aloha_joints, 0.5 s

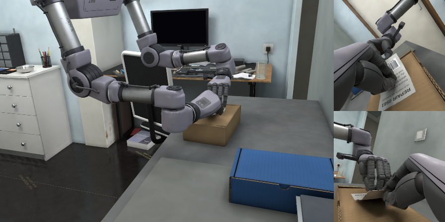R joints 10 -4 80 85 -70 -67, 481 17 945, 3 82 -58, 51 48 71, 0, tips 15 39 124, 21 49 125, 5 45 125, -11 45 121, -28 48 110. L joints 13 1 86 68 -89 -83, 469 69 926, 7 -50 -86, -3 86 -50, 0, tips 15 -46 123, 21 -53 126, 5 -50 125, -11 -51 122, -29 -52 109. Torso joints 667. Base. Camera 769 -923 1297, -42 84 -34, 90 43 -5
[0.230, 0.024, 1.498, 1.188, -1.558, -1.445, 0.00, 0.015, -0.046, 0.123, 0.021, -0.053, 0.126, 0.005, -0.050, 0.125, -0.011, -0.051, 0.122, -0.029, -0.052, 0.109, 0.166, -0.065, 1.388, 1.479, -1.220, -1.167, 0.00, 0.015, 0.039, 0.124, 0.021, 0.049, 0.125, 0.005, 0.045, 0.125, -0.011, 0.045, 0.121, -0.028, 0.048, 0.110, 0.667, 0.000, 0.000, 0.000]

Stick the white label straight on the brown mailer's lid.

[0.219, 0.021, 1.464, 1.184, -1.541, -1.484, 0.00, 0.017, -0.060, 0.116, 0.020, -0.040, 0.121, 0.005, -0.046, 0.123, -0.011, -0.051, 0.122, -0.029, -0.052, 0.109, 0.160, -0.069, 1.393, 1.476, -1.220, -1.167, 0.00, 0.017, 0.046, 0.122, 0.020, 0.042, 0.123, 0.005, 0.048, 0.126, -0.011, 0.046, 0.121, -0.029, 0.048, 0.110, 0.666, 0.000, 0.000, 0.000]
